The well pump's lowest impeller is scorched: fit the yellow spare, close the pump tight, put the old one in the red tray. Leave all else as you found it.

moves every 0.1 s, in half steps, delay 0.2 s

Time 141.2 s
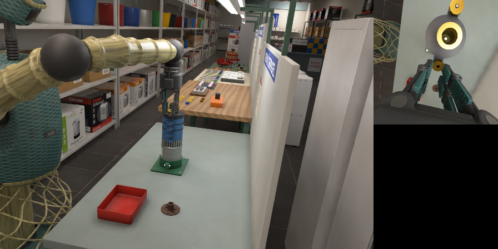C519 R487585536501600499598499479023e424528433

R503494499
R502494501
R501498503
R498500503
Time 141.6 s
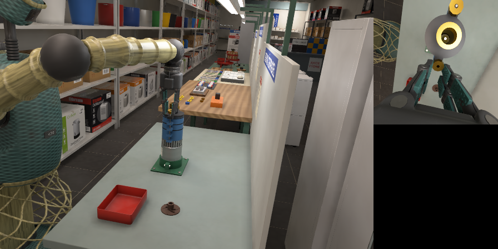C519 R488585536500600499598500479023e424528433

R495500504
hold
R496498500
hold
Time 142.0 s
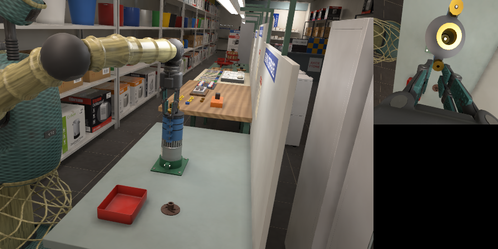C519 R487584536501600499598499479023e424528434

R497498498
R499498497
R501500498
R503500499
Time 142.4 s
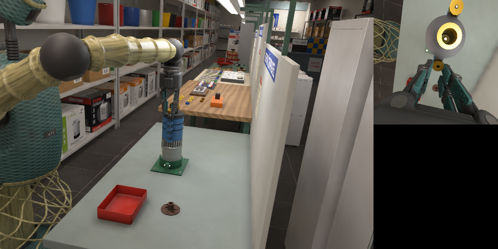C519 R487584536501600499598499479023e424528433

hold
R501502503
R499504502
R497504501
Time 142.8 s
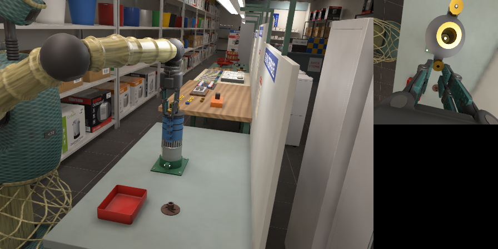C519 R488584535500600499598500479023e424528433

hold
hold
R503496499
R505494498
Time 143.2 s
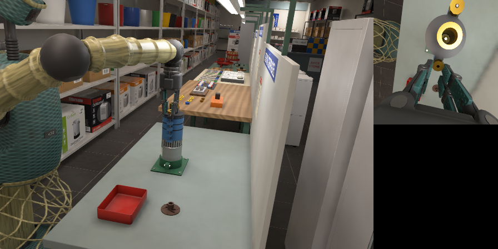C519 R487585536501600499598499479023e424528433

R503496502
R502498505
R499498506
R496498507
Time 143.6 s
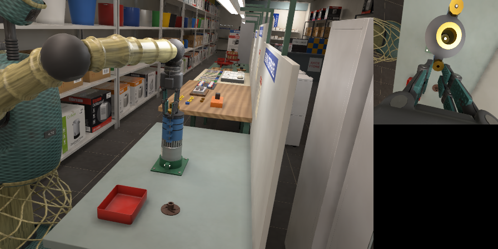C519 R488585536500600499598500479023e424528434

R494498503
R493498501
R494498499
R496498495
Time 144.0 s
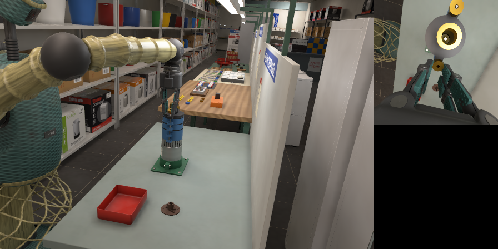C519 R487584536501600499598499479023e424527434

R498498495
R500498496
R504498497
R504500500
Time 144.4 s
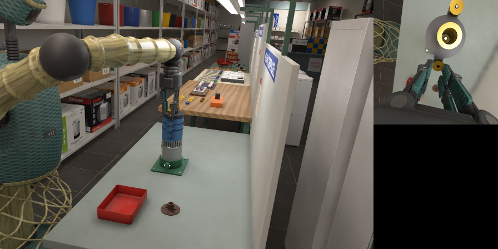C519 R487584536501600499598499479023e424528433

R501502503
R499506502
R497504501
hold
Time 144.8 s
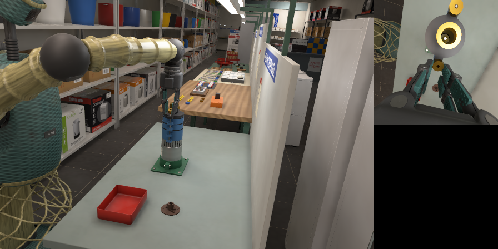C519 R488585536500600499598500479023e424528433

hold
hold
R500494500
R500486500
R499484502
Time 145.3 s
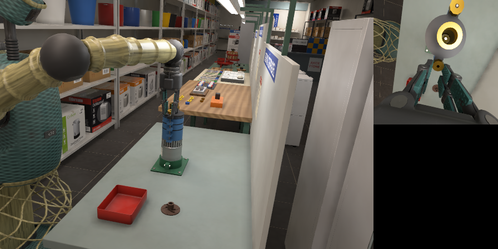C519 R487585536501600499598499479023e424528433

R499486502
R499490502
R500496500
hold
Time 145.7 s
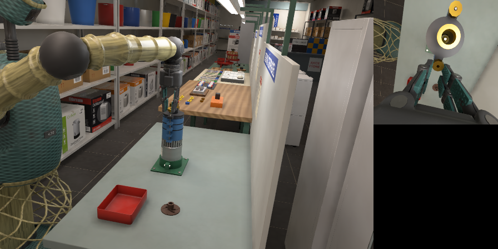C519 R487582536500600499598499479023e424527434

hold
R500504500
R500510500
R501514498
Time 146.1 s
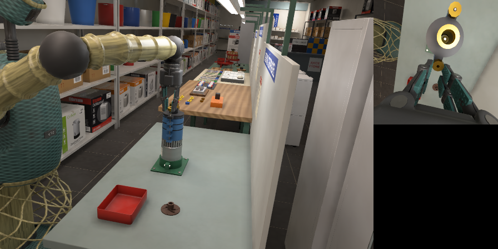C519 R487582536500600499598499479023e424527434

R500514500
R500508500
R500504500
hold
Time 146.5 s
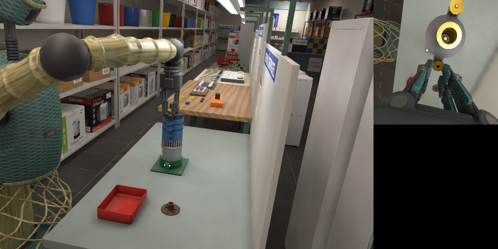C519 R487585536500600499598499479023e424528433

hold
R501496498
R503494499
hold
R501498503
hold
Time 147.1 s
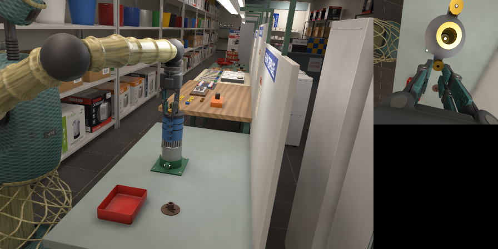C519 R488585536500600499598500479023e424528433

R498498503
R496498503
R496498500
R497498496
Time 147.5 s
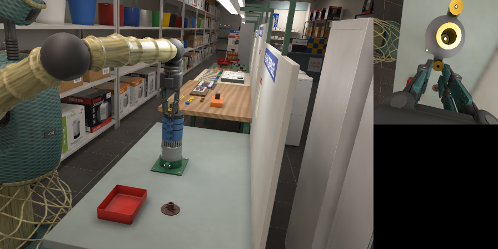C519 R487584536500600499598499479023e424527434

hold
R500500496
R502500497
R503500499
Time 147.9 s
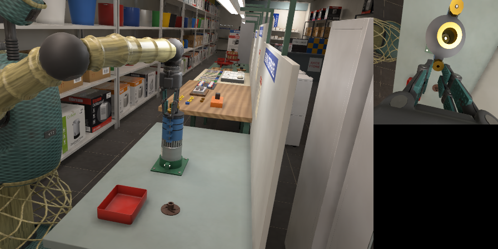C519 R487584535501600499598499479023e424527433

R503502502
R501504503
R498506503
hold
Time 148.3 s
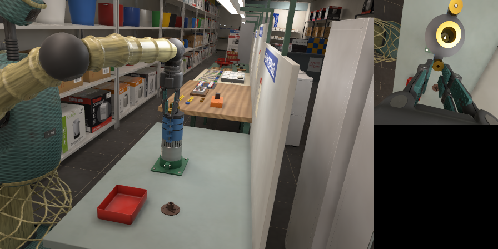C519 R488584535500600499598499479023e424528433

hold
R500502500
hold
hold
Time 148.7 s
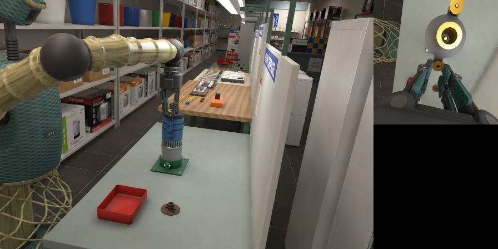C519 R488585536500600499598499479023e424528433

hold
R501496498
R504494497
R504494500
R503496504
R500498504
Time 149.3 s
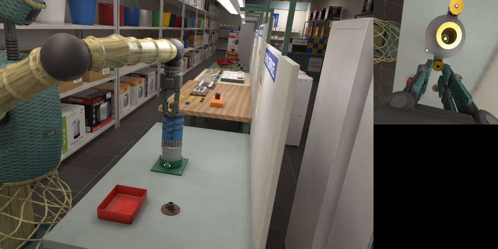C519 R488585536500600499598500480023e424528433

R497498505
R495498502
R494498499
R495498497
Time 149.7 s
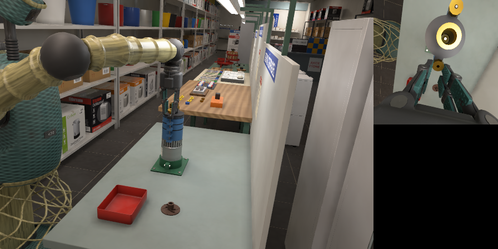C519 R487584536500600499598499479023e424527434

R497498494
R498498495
R503498495
R505498496
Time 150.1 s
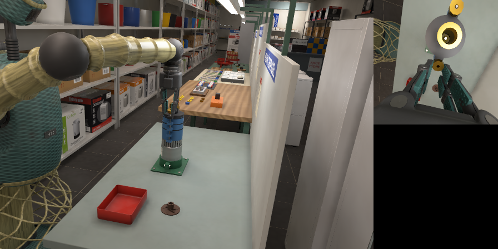C519 R487584535501600500598499479023e424527433

R504500500
R500504504
R497506505
hold
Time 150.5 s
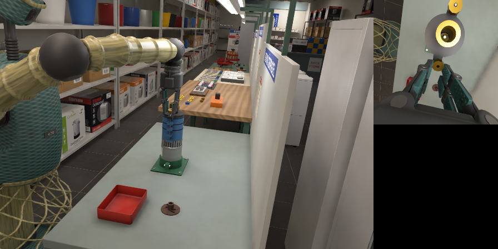C519 R488584535500600499598500479023e424528433

R499508502
hold
hold
R498492499
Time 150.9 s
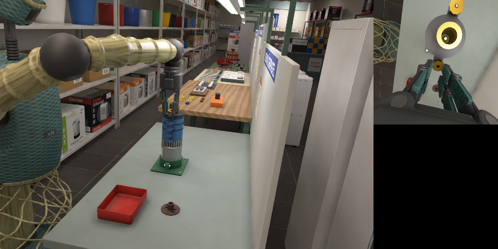C519 R488585536500600499598499479023e424528433

R498486499
R500482500
R499484502
hold
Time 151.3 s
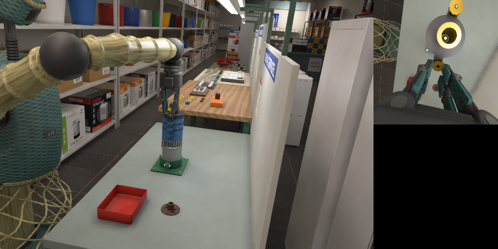C519 R487583535500600499598499479023e424527433

hold
hold
R501498503492500502500
R502496505482500504500
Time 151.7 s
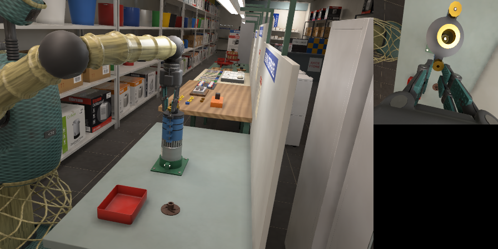C519 R487582535500600499598499479023e423526434

R501498510477500503500
R500498509479500504500
R501498503487500502500
hold
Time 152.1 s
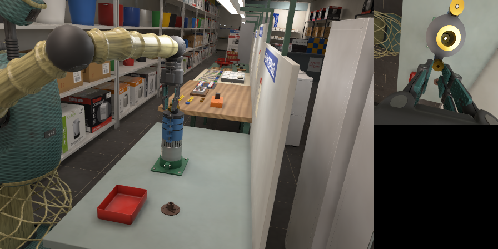C519 R487582537498599487598499479023e425523441

hold
R498506499
R499512502
R500514500
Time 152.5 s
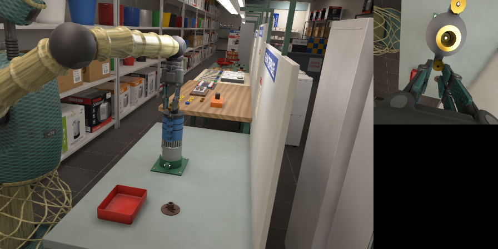C519 R488581537497599483598499479023e425521445

R500512500
hold
R500508500499500502500
hold
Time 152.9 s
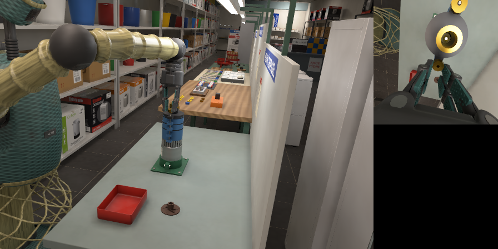C519 R487583537498599483598499479023e426522444

hold
R498502499
R498498499
R501496498
R501496498
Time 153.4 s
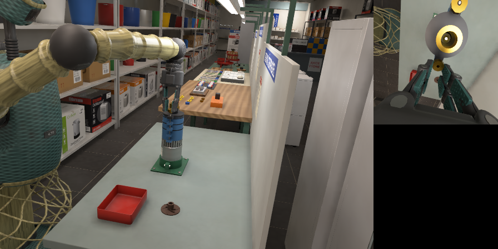C519 R487583537497599483598499479023e426522444

R501500498
R500504500
R500508500
R500508500
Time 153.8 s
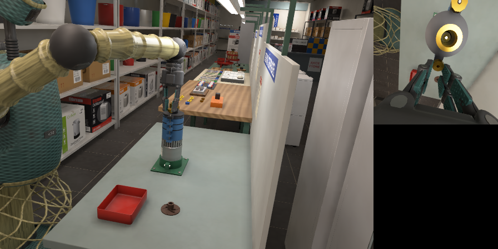C519 R488583537497598483598500479023e426522444

R500506500
hold
hold
hold
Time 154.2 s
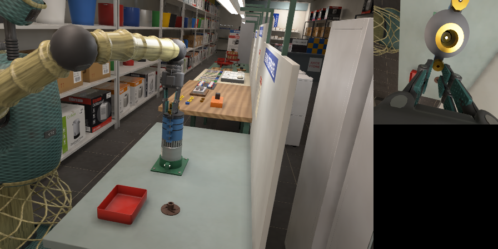C519 R488585537497598483598500479023e426523444

R500504500
R498508499500500500510
R498506499500500500507
R500502500
hold
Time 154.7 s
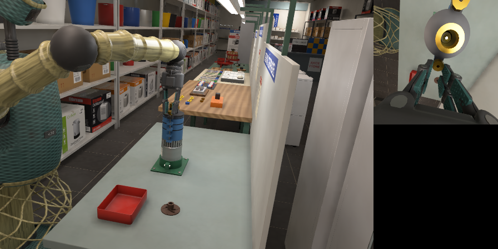C519 R488586537497599483598500479026e426523444

R499500502503500499500
R497502496518500496500
R498504492532500493500
R505508487524500495500e494536441
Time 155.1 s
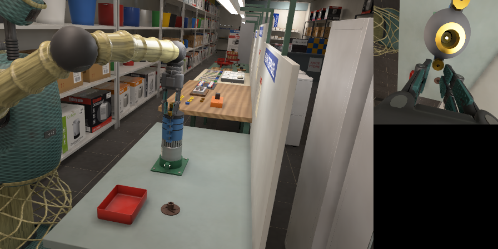C519 R488586537497599484598500479030e426524443

R511508492510500499500
R516508529
R515504554
R502504545
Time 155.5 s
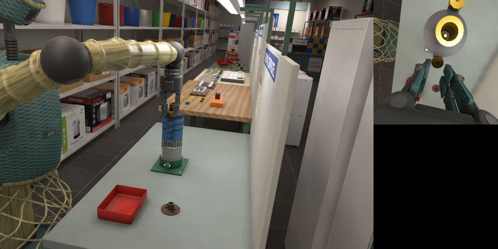C519 R488587535500600499598500479032e425530433

R481502517
R475498472
R481496444
R498496455
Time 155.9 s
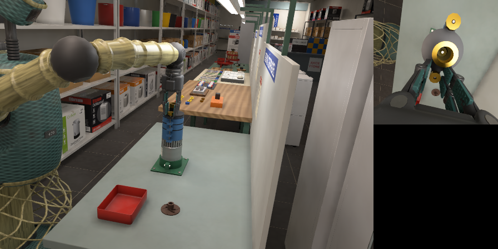C519 R488588543500600499598500479031e427529439

R515496486
R525500528
R519502556
R502502545
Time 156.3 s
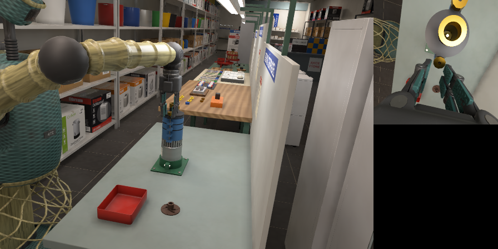C519 R488587534501600500598499479030e425530432

R481502517
R475498472
R481498444
R498498455
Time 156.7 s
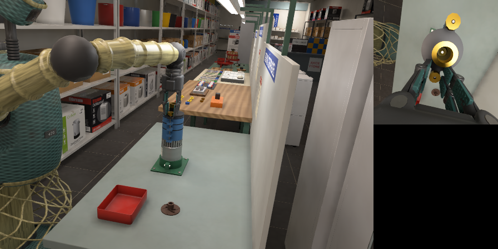C519 R488588543500600499598500479031e427529439

R515498486
R524500527
R517502555
R501502547
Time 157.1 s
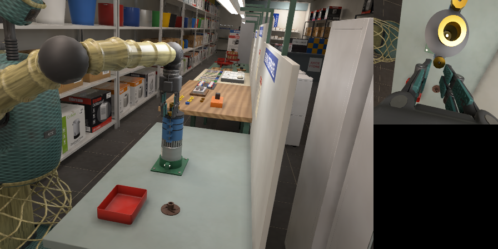C519 R488587534501600500598499479030e424529432

R481502517
R476500473
R481498444
R498498455
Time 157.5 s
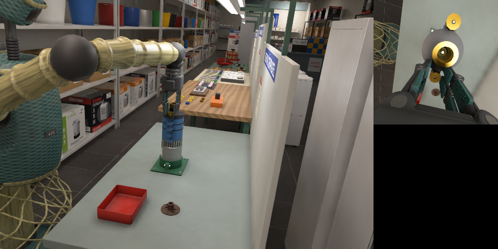C519 R488588543500600499598500479031e427528439

R515496486
R524500527
R517504555
R501502547
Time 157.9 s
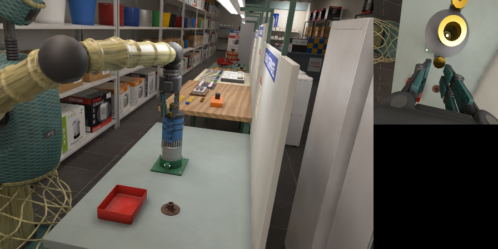C519 R488587534501600500598499479031e424529432

R483502518e502500505
R475500475e488502468
R480498445e478502449
R498498455e486504464
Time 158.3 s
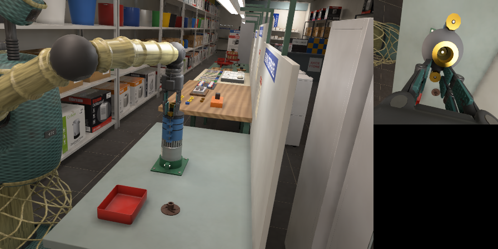C519 R488588543500600499598500479031e427529439

R513498485e502506497
R524500527e516502532
R519502556e523500552
R502502545e514498536
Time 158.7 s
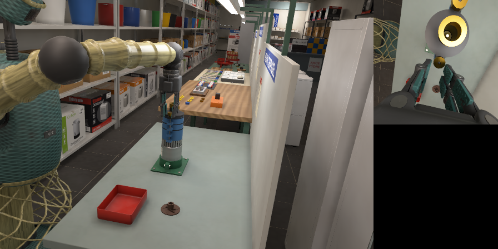C519 R488587535501600500598499479030e425530432

R481500517
R475498472
R480496445
R498496455
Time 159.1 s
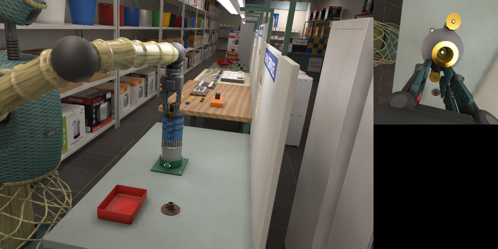C519 R488588543500600499598500479031e427529439

R513498485
R524500527
R519502556
R501502547
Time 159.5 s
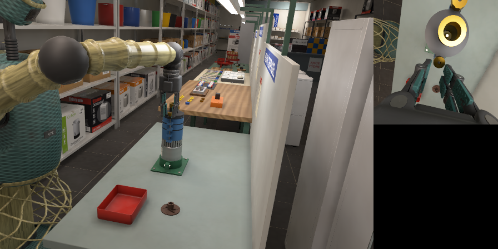C519 R488587534501600500598499479030e425529432

R481502517
R475498472
R480498445
R491498458
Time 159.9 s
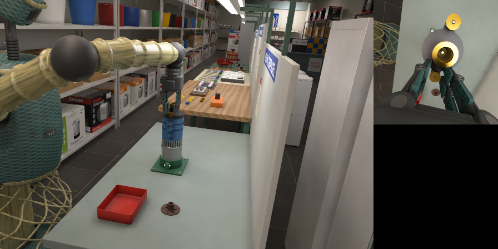C519 R488588543500600499598500479031e427529439

R500498484
R505498498
hold
hold
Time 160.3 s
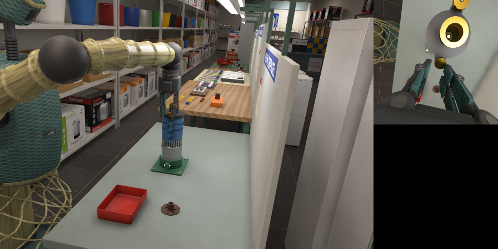C519 R487588535501600500598499479030e424529432

hold
R507500499
R515500502
R517500528
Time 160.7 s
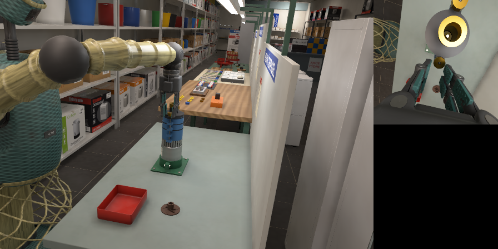C519 R487588535500600500598500479030e424529432

R515500554
R502502549
R483502518
R475500472
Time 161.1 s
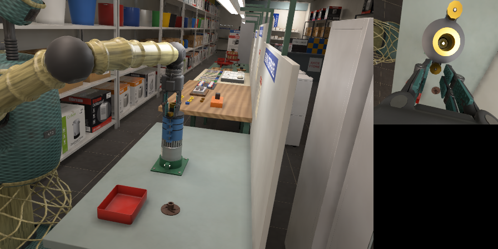C519 R489587540500600499598500480031e427529438

R481496444
R498496455
R515498486
R523500529
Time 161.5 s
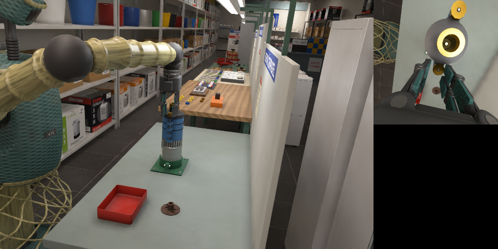C519 R487588537501600499598499479031e424528433

R519502556
R501502547e518502538
R483502518
R476500473
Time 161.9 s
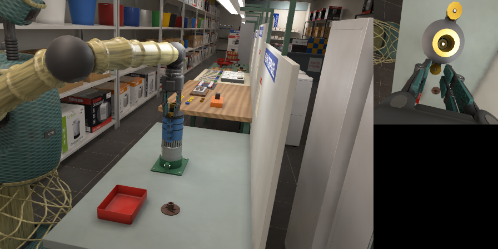C519 R489587540500600499598500480031e427529438

R481496444
R498496455
R514496483
R522498526
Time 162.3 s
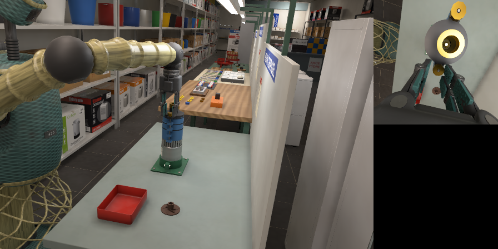C519 R487588537501600500598499479032e425529433

R519502556
R503502548
R484502521
R475498475
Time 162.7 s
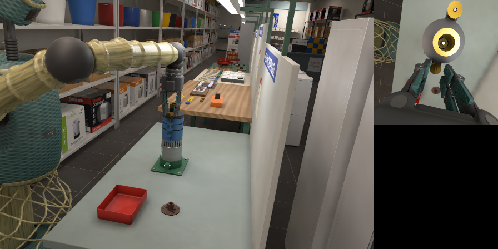C519 R489587540499600499598501480032e427530437

R480496445500494500500
R497498461500460500500
R513498493499422502500
R519498511499402502500
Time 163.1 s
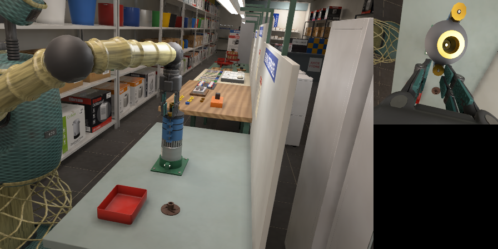C519 R487588537501600499598499481032e425529433

R515500511499402502500
R507500504499436502500
R502502501500476500485
hold
